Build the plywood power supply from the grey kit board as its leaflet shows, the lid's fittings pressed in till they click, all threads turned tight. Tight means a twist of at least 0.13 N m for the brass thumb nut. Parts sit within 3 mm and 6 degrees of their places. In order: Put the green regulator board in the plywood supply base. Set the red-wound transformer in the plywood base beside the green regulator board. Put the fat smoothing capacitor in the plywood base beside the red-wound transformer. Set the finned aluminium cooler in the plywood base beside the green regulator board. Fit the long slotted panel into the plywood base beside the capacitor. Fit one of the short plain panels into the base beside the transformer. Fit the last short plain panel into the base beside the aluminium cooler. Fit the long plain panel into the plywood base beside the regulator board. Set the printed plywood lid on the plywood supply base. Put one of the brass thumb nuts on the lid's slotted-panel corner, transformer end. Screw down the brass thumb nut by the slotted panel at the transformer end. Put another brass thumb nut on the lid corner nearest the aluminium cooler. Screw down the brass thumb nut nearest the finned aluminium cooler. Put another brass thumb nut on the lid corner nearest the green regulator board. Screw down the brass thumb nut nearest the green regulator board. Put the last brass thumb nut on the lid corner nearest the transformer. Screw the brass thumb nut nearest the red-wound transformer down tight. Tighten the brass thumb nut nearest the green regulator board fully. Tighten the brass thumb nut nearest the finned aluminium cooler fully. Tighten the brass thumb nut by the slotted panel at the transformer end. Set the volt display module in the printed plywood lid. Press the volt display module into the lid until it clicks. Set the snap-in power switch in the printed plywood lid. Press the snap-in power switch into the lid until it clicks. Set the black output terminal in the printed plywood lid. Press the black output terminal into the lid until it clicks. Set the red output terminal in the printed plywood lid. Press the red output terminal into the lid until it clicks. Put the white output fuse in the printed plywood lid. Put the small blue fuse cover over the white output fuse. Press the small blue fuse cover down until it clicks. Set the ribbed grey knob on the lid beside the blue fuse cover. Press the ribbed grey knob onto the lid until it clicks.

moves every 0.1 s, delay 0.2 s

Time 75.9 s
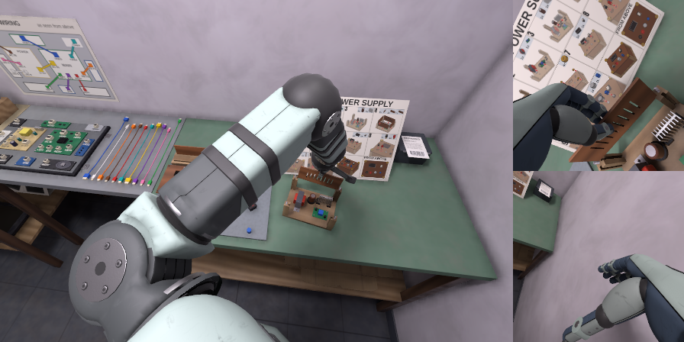C552 R631554207500600500568500573081t513490603i518589604m503590605r489590602e559502209 L552659373495600499461497408000t512468604i519454605m505455604r492464547e516553319 E543552

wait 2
L499499499499499499500
L499499499499499498500
L498500500499499497500
L498501500
L497502500500500498500
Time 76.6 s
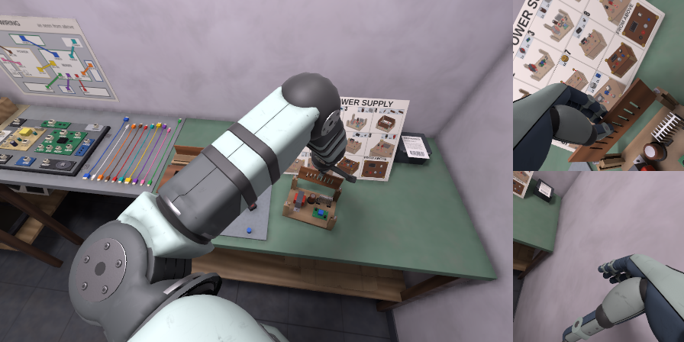C552 R631554207500600500568500573081t513490603i518589604m503590605r489590602e559502209 L552659373496600498462497407000t512468604i519454605m505455604r492464547e516553319 E543552

L498502500500500497500
L497502500499500498500
L497502500499500498500
hold
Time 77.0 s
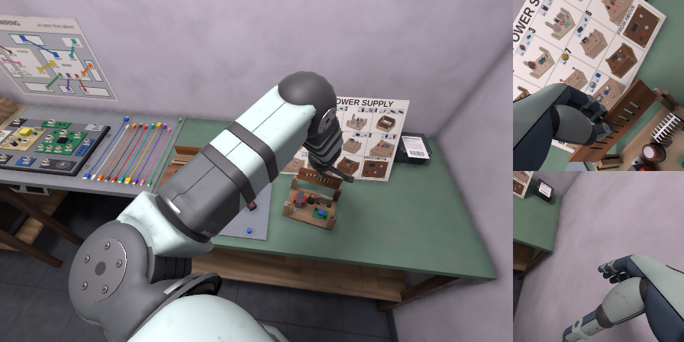C552 R631554207500600500568500573081t513490603i518589604m503590605r489590602e559502209 L551659373500600498462498407000t512468604i519454605m505455604r492464547e515553321 E543552

hold
hold
hold
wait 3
L499501500
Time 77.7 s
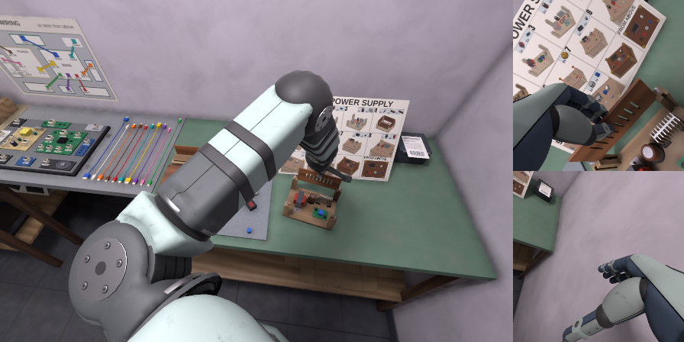C552 R631554207500600500568500573081t513490603i518589604m503590605r489590602e559502209 L551660374501600497462497407000t512468604i519454605m505455604r492464547e514554322 E543552

L499504500
L499509500
L499513500
L498516499
L498517499
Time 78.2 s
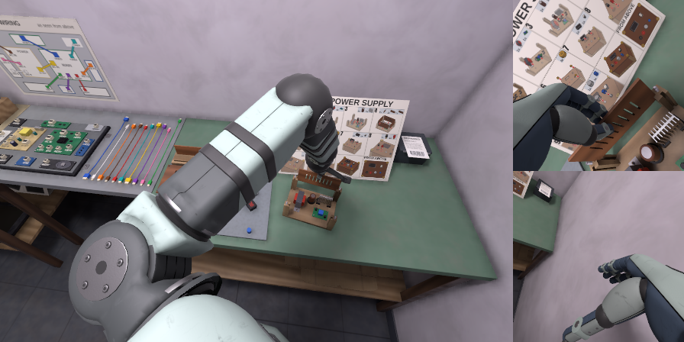C552 R631554207500600500568500573081t513490603i518589604m503590605r489590602e559502209 L551662374501600497462497407000t512468604i519454605m505455604r492464547e514555322 E543552

L499518500
L499518499
L499513499
L499508499
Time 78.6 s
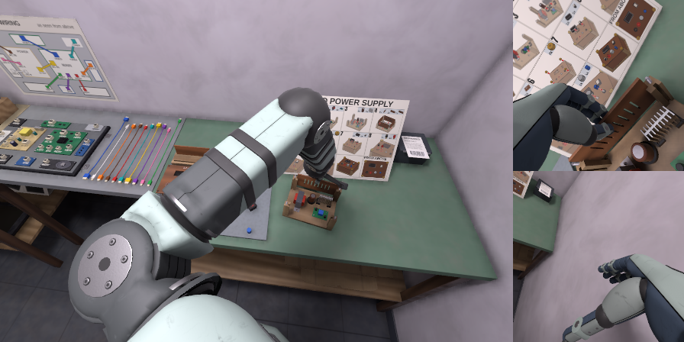C552 R631554207500600500568500573081t513490603i518589604m503590605r489590602e559502209 L551670374501600497462497407000t512468604i519454605m505455604r492464547e515562323 E543552

L499505500
L499503500
L499501500
hold
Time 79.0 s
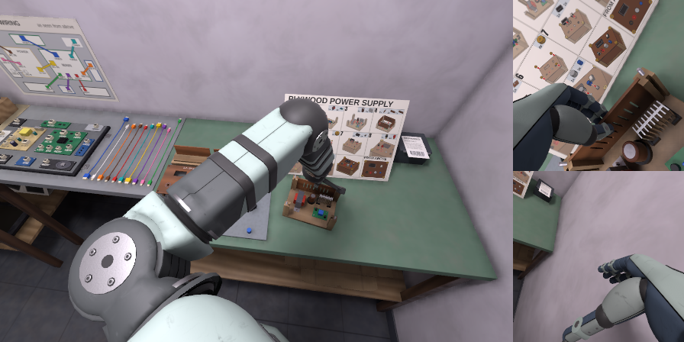C552 R631554207500600500568500573081t513490603i518589604m503590605r489590602e559502209 L551674374501600497462497407000t512468604i519454605m505455604r492464547e515566323 E543552

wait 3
L499501499
hold
hold
Lt500495498i500503499m500503498
Lt500498500i500501500m500501500
Lt500501500i500499500m500499500
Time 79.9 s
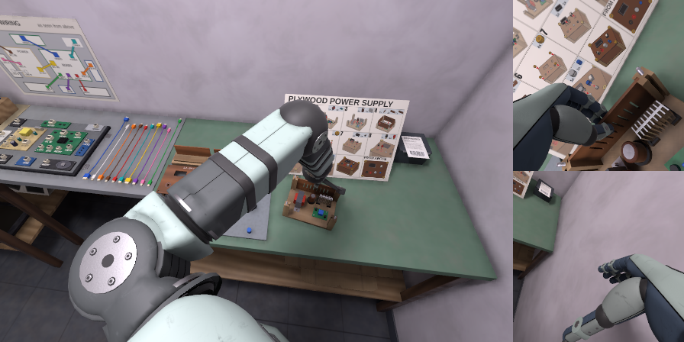C552 R631554207500600500568500573081t513490603i518589604m503590605r489590602e559502209 L551675374501600497462498407000t512468604i519455605m505456604r492464547e515567324 E543552

hold
Li500499500m500499500
Lt500501500i500498500m500499500
Lt500503500i500497500m500497500
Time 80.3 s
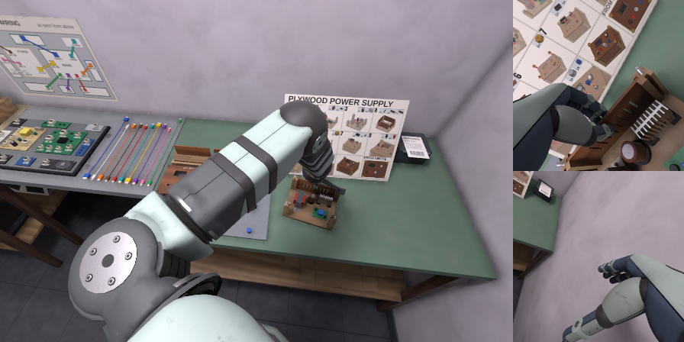C552 R631554207500600500568500573081t513490603i518589604m503590605r489590602e559502209 L551675374501600497462497407003t511469605i519454605m505454604r492464547e515567323 E543552

Lt500506500i500494500m500494500r500501502
Lt501505500m500494501r500501504
Lt501503500r500501504
Lr500501505
Lm500499500r500501505
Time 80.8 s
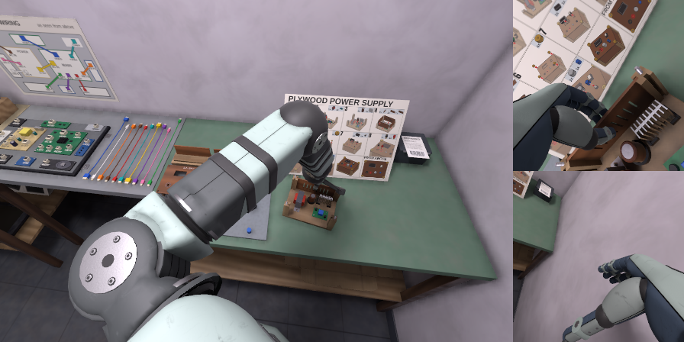C552 R631554207500600500568500573081t513490603i518589604m503590605r489590602e559502209 L551675373501600497462497407012t512474605i519448605m505449605r492465549e515567323 E543552

hold
L499498500
L498494500
L498486500
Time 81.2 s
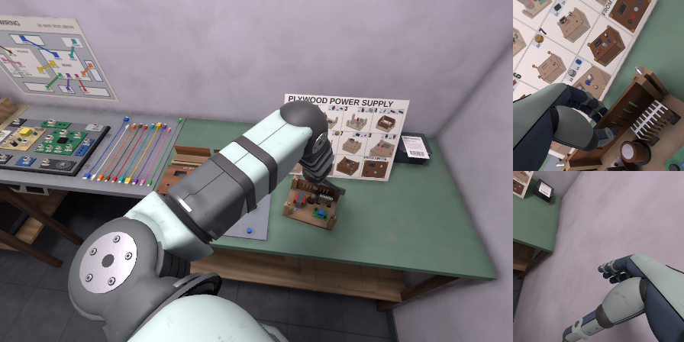C552 R631554207500600500568500573081t513490603i518589604m503590605r489590602e559502209 L551675373501600497462497407015t512475605i519447605m505447605r492466554e515567323 E543552

L496478501
L485475505500499500500
L471478510501497500500
L455485515501496500500
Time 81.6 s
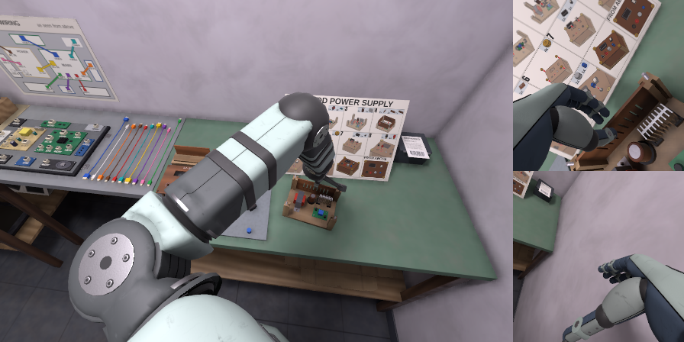C552 R631554207500600500568500573081t513490603i518589604m503590605r489590602e559502209 L551670374501600497462498407015t512475605i519447605m505447605r492466555e515562323 E543552

L445493518500495500500
L440497521500494500500
L439498522500494500500
L439499522501495500500
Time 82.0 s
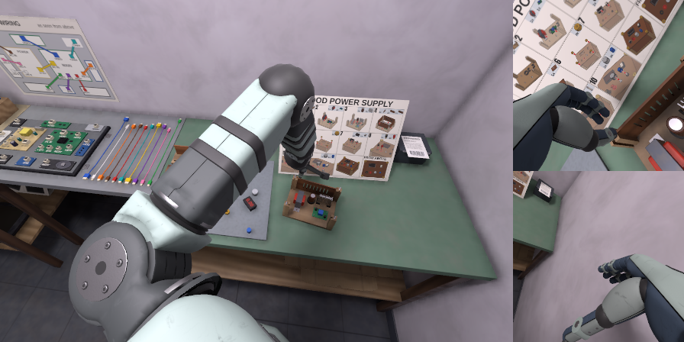C552 R631554207500600500568500573081t513490603i518589604m503590605r489590602e559502209 L534663379501600498468498405015t512475605i519447605m505447605r492466555e507553328 E543552

L440498521501495500500
L440498520500494501500
L440497521500494501500
L440497521501494500500
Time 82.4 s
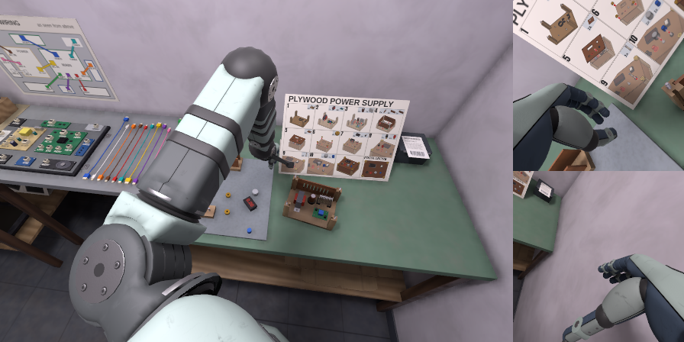C552 R631554207500600500568500573081t513490603i518589604m503590605r489590602e559502209 L508663388502600499475499403015t512475605i519447605m505447605r492466555e493552335 E543552

L441498521501494500500
L442498520501495500500
L449498517501496500500
L465498511501497501500
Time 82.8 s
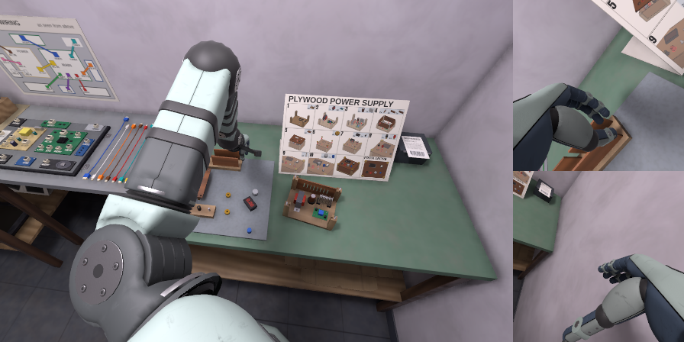C552 R631554207500600500568500573081t513490603i518589604m503590605r489590602e559502209 L483662397501600499484500401015t512475605i519447605m505447605r492466555e479552340 E543552

L481499505500498501500
L494499501
hold
hold
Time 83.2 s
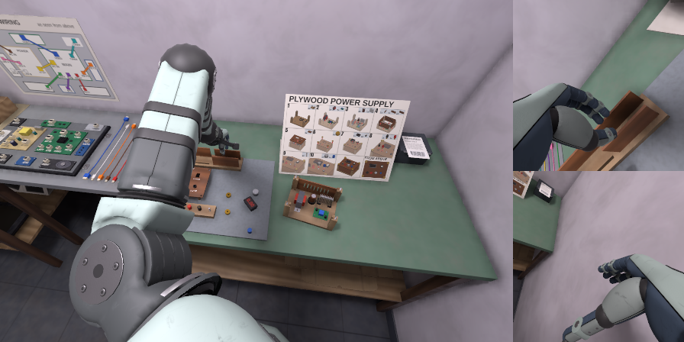C552 R631553207500600500568500573081t513490603i518589604m503590605r489590602e560503209 L468662402500600500488500401015t512475605i519447605m505447605r492466555e471554342 E543552

L500499499
hold
hold
L500498499
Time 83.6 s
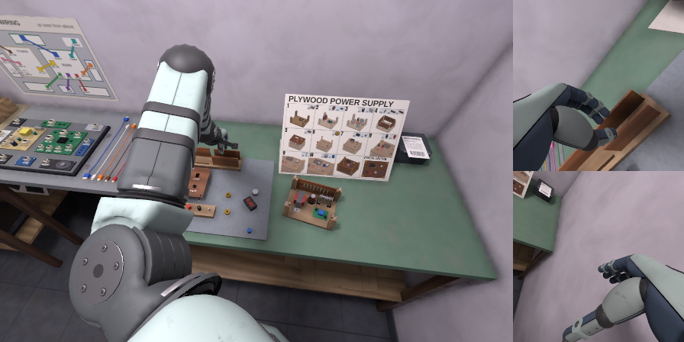C552 R631554207500600500568500573081t513490603i518589604m503590605r489590602e560502209 L467662402500600500489500401015t512475605i519447605m505447605r492466555e470554342 E543552

hold
hold
hold
L500501498
L500505498
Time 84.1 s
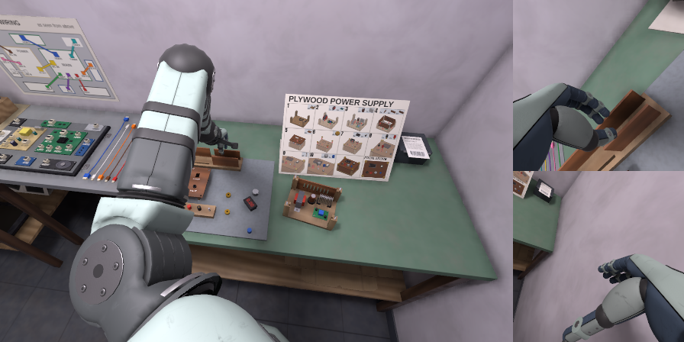C552 R631554207500600500568500573081t513490603i518589604m503590605r489590602e560502209 L467662402500600500489500401015t512475605i519447605m505447605r492466555e470554342 E543552

L501515499500499500500
L501522500
L500525499
L499522499
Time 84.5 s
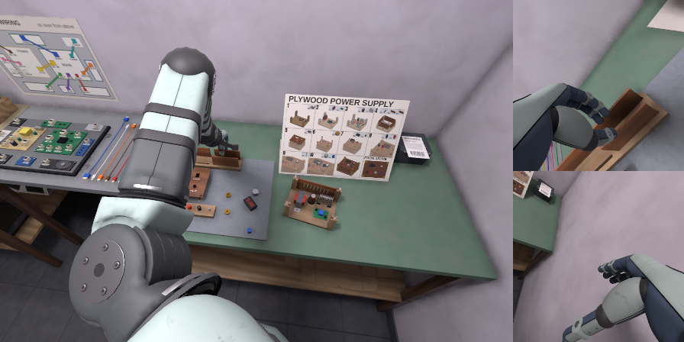C552 R631554207500600500568500573081t513490603i518589604m503590605r489590602e560502209 L467665402500600500489500401015t512475605i519447605m505447605r492466555e471557343 E543552

L499514498
L500507498
L500502499
hold
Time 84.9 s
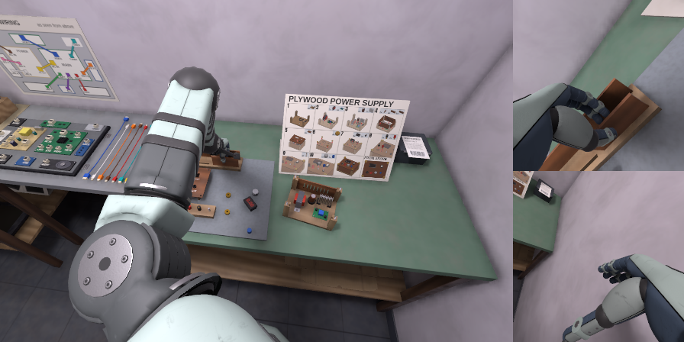C552 R631554207500600500568500573081t513490603i518589604m503590605r489590602e560502208 L467674402500600500490500401015t512475605i519447605m505447605r492466555e471565344 E543552

hold
hold
Lt500496500i500502500m500503500
Lt500494500i500504500m500505500
hold
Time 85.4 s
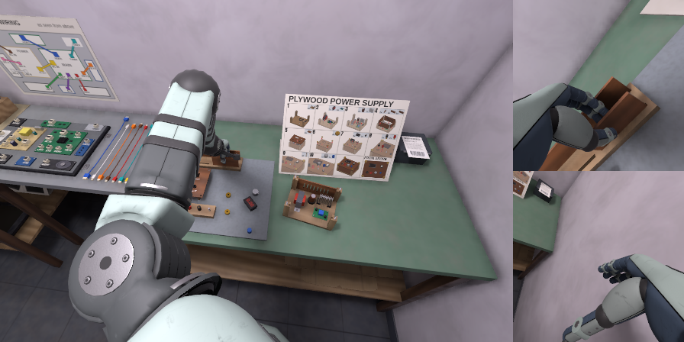C552 R631554207500600500568500573081t513490603i518589604m503590605r489590602e560502209 L467675402500600500490500401015t512475605i519447605m505447605r492466555e471566344 E543552

Lt500495500i500504500m500505500
Lt500495500i500504500m500505500
Lt500495500i500504500m500505500
Lt500499500i500504500m501500500
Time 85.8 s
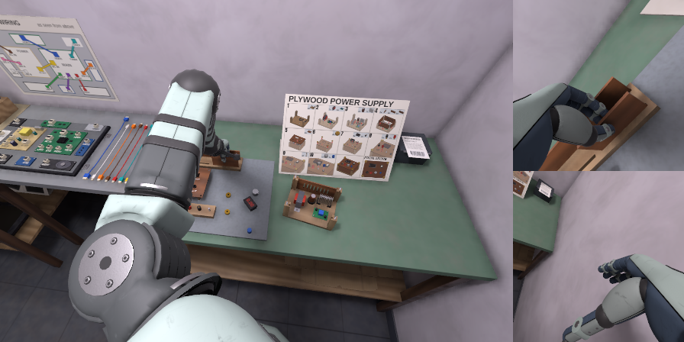C552 R631554207500600500568500573081t513490603i518589604m503590605r489590602e560502209 L467675402500600500490500401004t512469605i519452605m505453605r492466555e471566344 E543552

Lt500500499i500505500m500499499
Lt501494498i500501499m500503498
Lt501488496i499502498m500506498r500500498
L500498499t501487496i499502498m500506498
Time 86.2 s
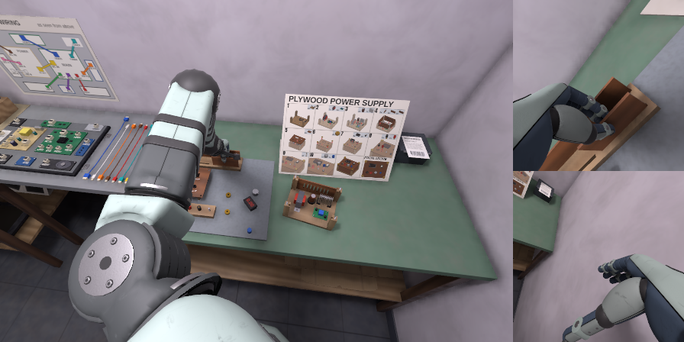C552 R631554207500600500568500573081t513490603i518589604m503590605r489590602e560503209 L467675402500600500490500401002t512469605i520455606m505453605r492466555e471566344 E543552

L500496499r500500497
L500491498t501490497i499504499
L500483498r500500498
L500470499r500500498
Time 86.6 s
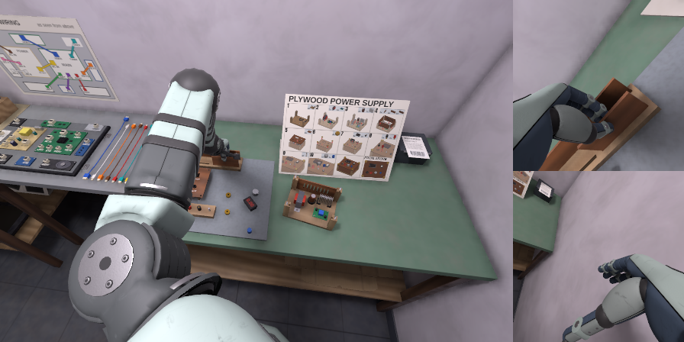C552 R631554207500600500568500573081t513490603i518589604m503590605r489590602e560502209 L467674402500600500490500401000t513466605i520454605m506454605r492466553e471565344 E543552

L500456499e504465492
L505452496500504500500r500500498e503461489
L513458490500511500500e503465488
L522470484500520500500r500499498
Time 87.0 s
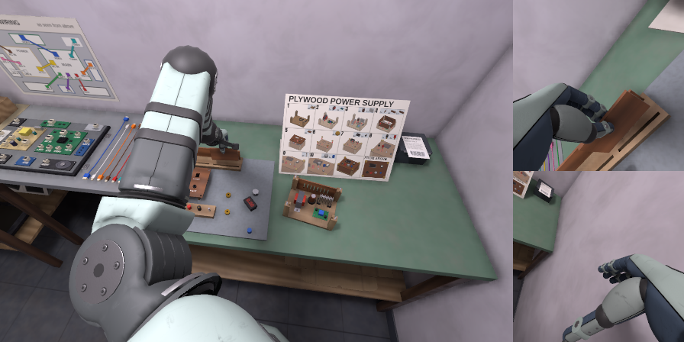C552 R631553207500600500568500573081t513490603i518589604m503590605r489590602e560502208 L468660402500600500489500401000t513466605i519453605m506454605r492466550e471555342 E543552

L530486479500527500500
L536497477500531500500
L538500476500533500500
L538500475500533500500t500491497m499506497r500499499
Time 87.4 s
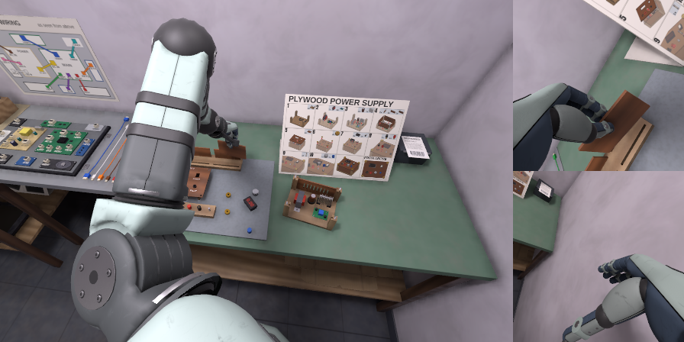C552 R631554207500600500568500573081t513490603i518589604m503590605r489590602e560502209 L478650396500600500459500409000t513466605i519453605m506454605r492465548e473544338 E543552

L538499475500533499500
L538499474500533499500
L538499475500533500500
L539499475500534500500
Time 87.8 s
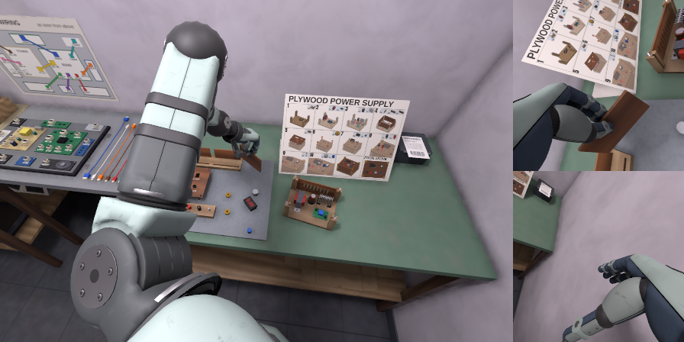C552 R631554207500600500568500573081t513490603i518589604m503590605r489590602e560502209 L495650386500600501421500439000t513466605i519453605m506455605r492465548e477545337 E543552

L541499474500536500500
L540499473500535499500
L538499474500533499500
L535501476500531500500
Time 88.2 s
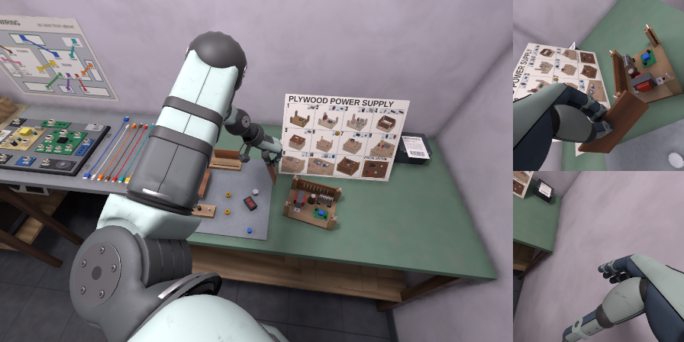C552 R631554207500600500568500573081t513490603i518589604m503590605r489590602e559502209 L512650376500600501401500485000t513466605i519453605m506455605r492464547e484548337 E543552

L531504480500527500500
L522506485500519500500
L510506492500510500500
L503504497
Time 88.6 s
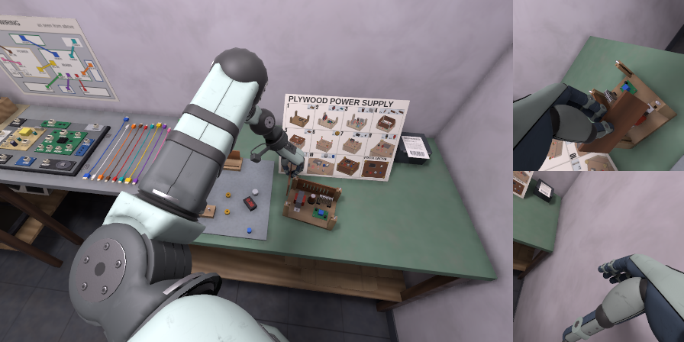C552 R631554207500600500568500573081t513490603i518589604m503590605r489590602e559502209 L526651367500600501404500527000t513466605i519453605m506455605r492464547e491553336 E543552

hold
hold
hold
hold
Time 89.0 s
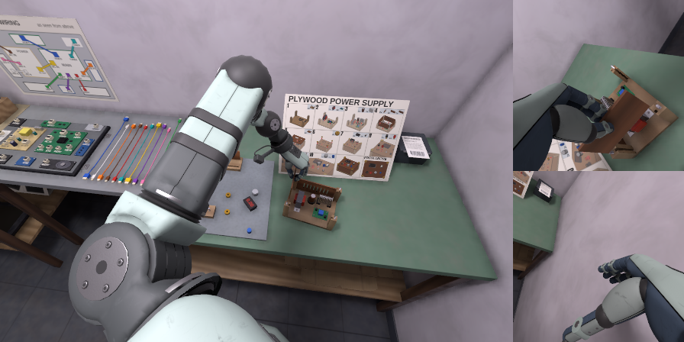C552 R631554207500600500568500573081t513490603i518589604m503590605r489590602e559502209 L528653366500600501405500532000t513466605i519453605m506455605r492464547e493556336 E543552

L499502498501503498500
L498505498502505496500
L498508498503505496500
L498509498504504497500
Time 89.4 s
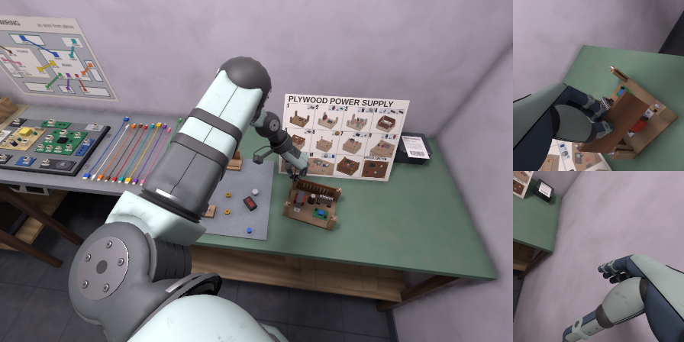C552 R631554207500600500568500573081t513490603i518589604m503590605r489590602e559502209 L527654365502600502406501534000t513466605i519453605m506455605r492464547e493556337 E543552

hold
L499501498
hold
hold
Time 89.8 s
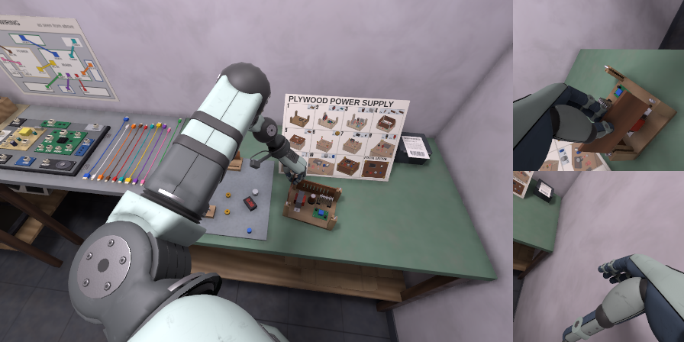C552 R631554207500600500568500573081t513490603i518589604m503590605r489590602e559502209 L527657365506600505408503539000t513466605i519453605m506455605r492464547e493559337 E543552

L500500499501500500500
hold
L500501500
L499502500
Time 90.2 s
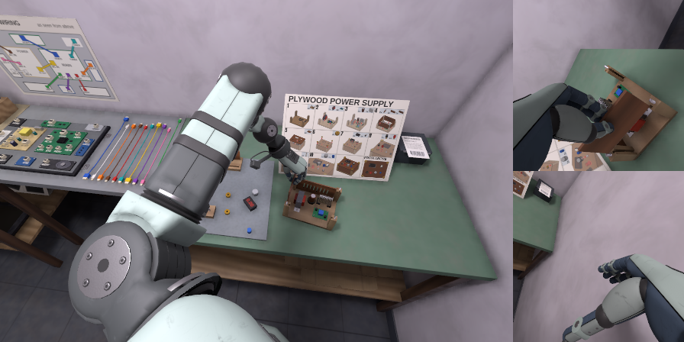C552 R631554207500600500568500573081t513490603i518589604m503590605r489590602e559502209 L527657365506600506408503539000t513466605i519453605m506455605r492464547e493559337 E543552

L499503499
L499502499
L499501498
L499500497
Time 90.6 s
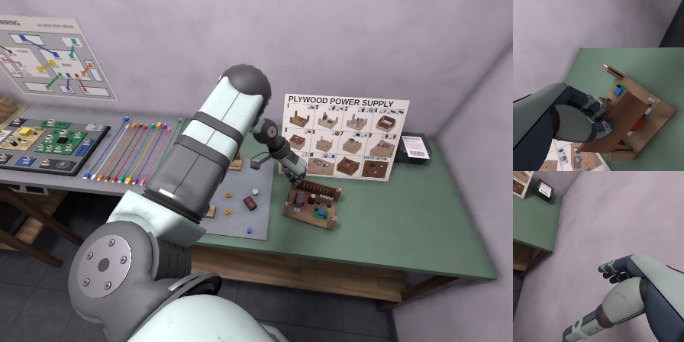C552 R631554207500600500568500573081t513490603i518589604m503590605r489590602e559502209 L527658365505600506408503539000t513466605i519453605m506455605r492464547e493560337 E543552

L499500496
L498499497
hold
L499499499
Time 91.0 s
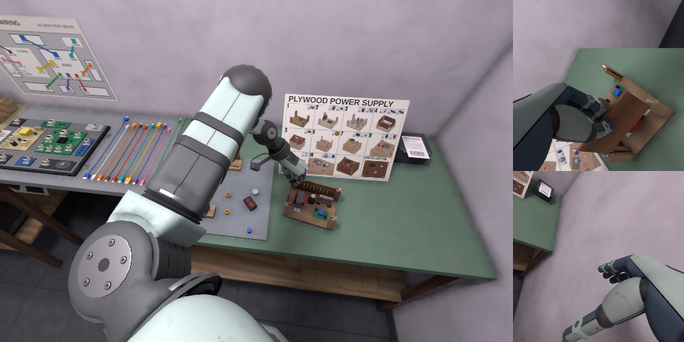C552 R631554207500600500568500573081t513490603i518589604m503590605r489590602e559502209 L527658364505600506408503539000t513466605i519453605m506455605r492464547e494560337 E543552

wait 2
L499500499499500501500
L499500499498501501500
L500500500498501501500
L500501501498500501500
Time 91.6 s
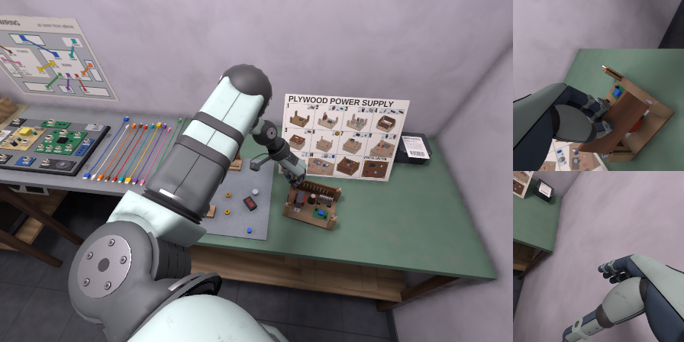C552 R631554207500600500568500573081t513490603i518589604m503590605r489590602e559502209 L527658364505600506408502539000t513466605i519453605m506455605r492464547e494560337 E543552

L500501501497500501500
L500502501497500501500
L500502501497500501500
L500502501
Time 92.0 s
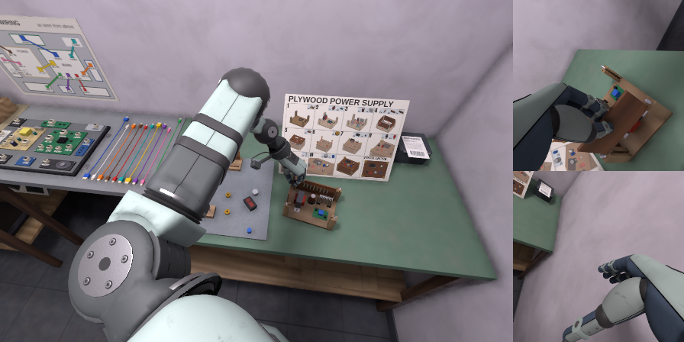C552 R631554207500600500568500573081t513490603i518589604m503590605r489590602e559502209 L527659365503600502408502539000t513466605i519453605m506455605r492464547e493562338 E543552

L500500500499500500500t499492497m499507496r500499499
hold
L499499499
hold
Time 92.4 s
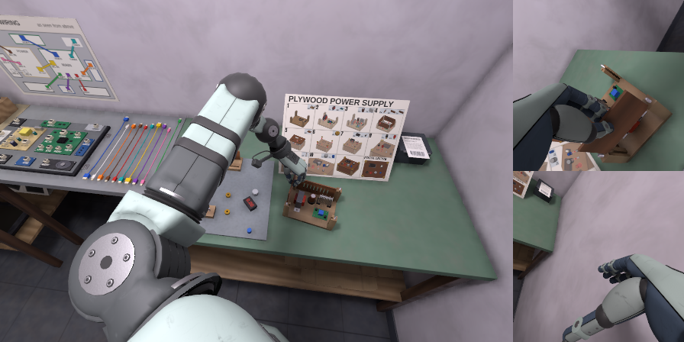C552 R631554207500600500568500573081t513490603i518589604m503590605r489590602e559502209 L527660365502600499408503539000t513467605i519453605m505455605r492464547e491564339 E543552

L499500499
L500503499500500501500
L500507500
L500513499t500491497m500506497
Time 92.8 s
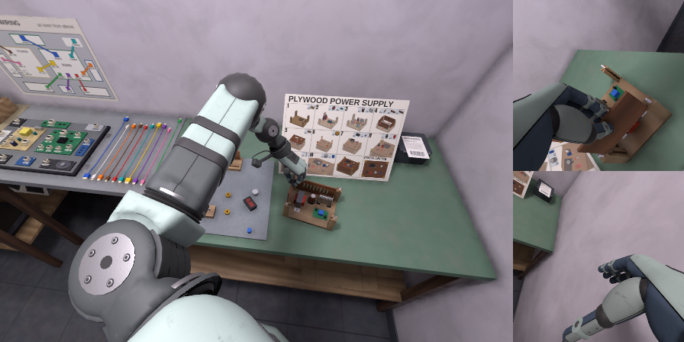C552 R631554207500600500568500573081t513490603i518589604m503590605r489590602e559502209 L527660365503600499408503539000t512467605i519454605m505455605r492463546e491565339 E543552

L499518499499499501500
L499521499
L499521500500500500500
L499517499
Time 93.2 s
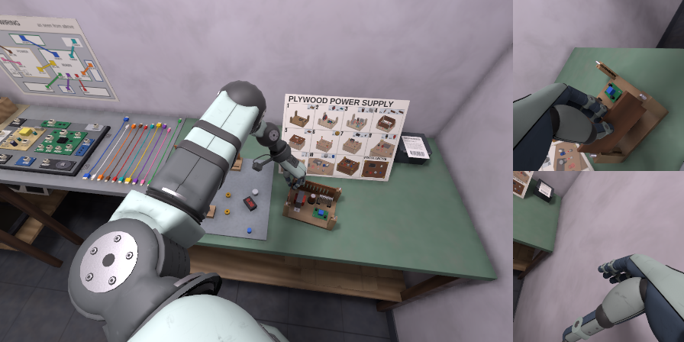C552 R631554207500600500568500573081t513490603i518589604m503590605r489590602e559502209 L528665365501600498408502539000t512467605i519454605m505455605r492463546e491569339 E543552

L499513499
L499508499
L499505499
hold
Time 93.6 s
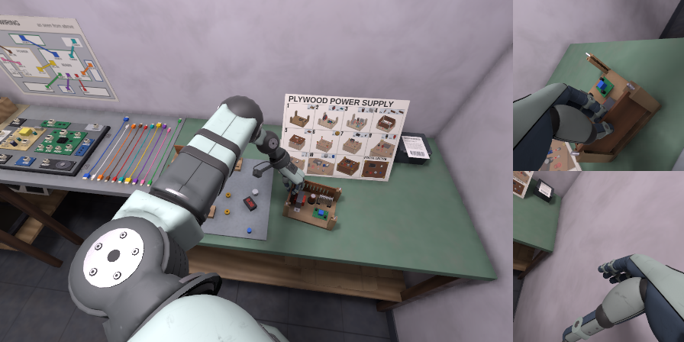C552 R631554207500600500568500573081t513490603i518589604m503590605r489590602e559502209 L527673365501600498408502539000t512467605i519454605m506455605r492463546e490577340 E543552

hold
Lt500493498i500503499m499504498
Lt500498499i500501499m500502499
Lt500501500i500499500m500499500
hold
Lt500501500i500499500m500499500
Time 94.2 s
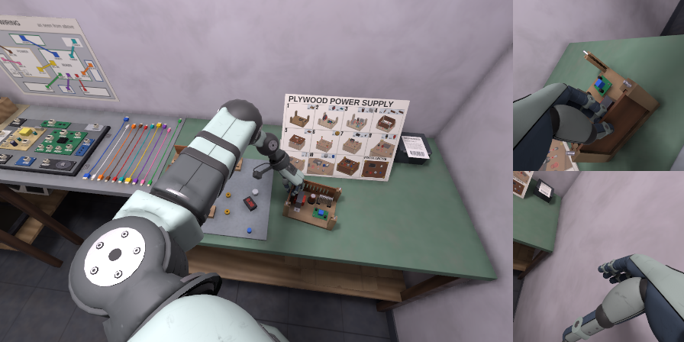C552 R631554207500600500568500573081t513490603i518589604m503590605r489590602e559502209 L527674366501600498408502539001t512468605i520454605m505455605r492463546e490578340 E543552

Lt500501500i500499500m500499500
Lt500503500i500497500m500497500
Lt500506500i500493500m500493500r500501502
Li500494500r500502505
Li500497500r500502506
Lr500502506
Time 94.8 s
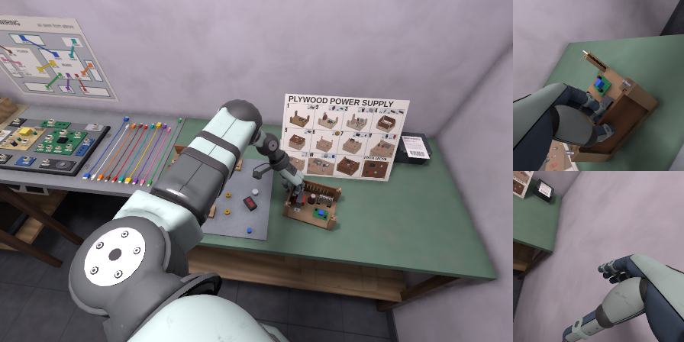C552 R631554207500600500568500573081t513490603i518589604m503590605r489590602e559502209 L527675365501600498408501539008t512471605i520450605m506451605r492464547e490578340 E543552

Lr500501504
Lr500500503
L500497499
L500494499
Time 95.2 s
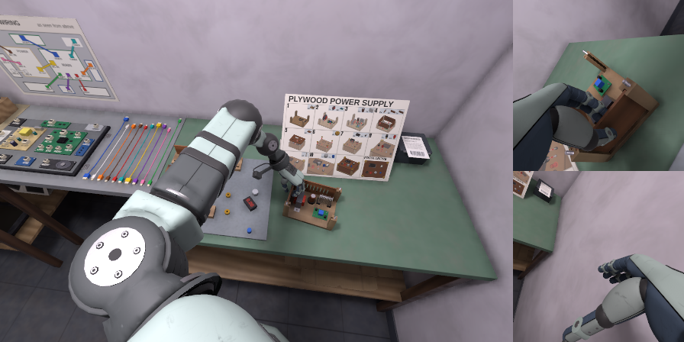C552 R631554207500600500568500573081t513490603i518589604m503590605r489590602e559502209 L527675365501600498408502539015t512475605i519447605m506447605r492466554e490578340 E543552

L499486499
L497478500500498500500
L491475505500492500500
L483477512500485500500
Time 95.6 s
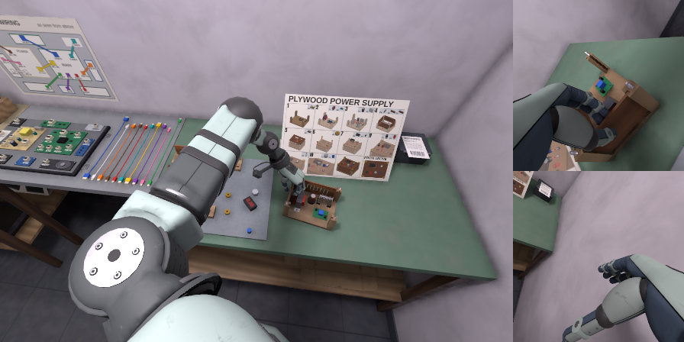C552 R631554207500600500568500573081t513490603i518589604m503590605r489590602e559502209 L527672365501600498408501539016t512475605i519447605m506446605r492466555e490576340 E543552

L473485520500477500500
L467493525500471500500
L463498527500468501500
L463498528501467501500
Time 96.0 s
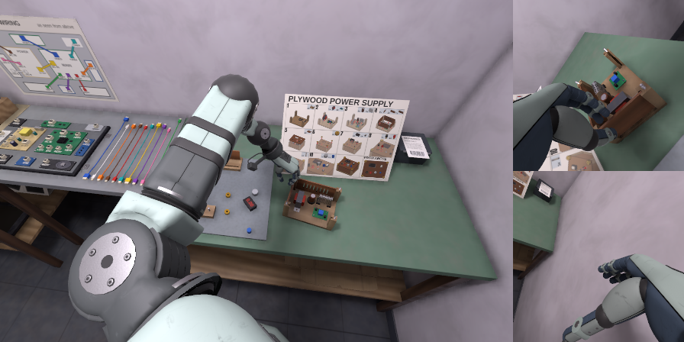C552 R631554207500600500568500573081t513490603i518589604m503590605r489590602e559502209 L521663371501600498402502519016t512475605i519447605m506446605r492466555e487565341 E543552

L463498529501466501500
L461498530501465501500
L462498529500466501500
L463497528500466500500
